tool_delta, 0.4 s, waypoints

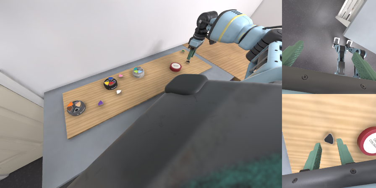R 347 383 598, 1 100 -1, -69 0 -73, 35. L -386 252 -141, 1 100 0, 70 0 72, 110. Base. Head -46 54. Camera 1250, 0 81 58, 100 0 0

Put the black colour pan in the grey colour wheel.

R499499529500498500500 L500500500 B500500500
